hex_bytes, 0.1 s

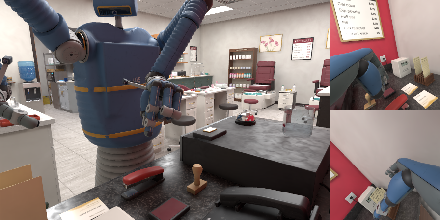R -367 113 395, 82 30 -48, -47 -10 -88, 154, tips 26 -17 196, 37 167 199, 7 168 200, -22 168 194. L -44 174 563, -14 74 -66, -41 56 72, 0, tips 37 -70 129, 32 -77 198, 11 -70 120, -19 -64 107. Camera 355, 0 21 98, 100 2 0

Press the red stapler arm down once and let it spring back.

8008008008008008000008008008008008008008008008008008008008498508B67C77AC884FFF800800800800800800800800800800800800
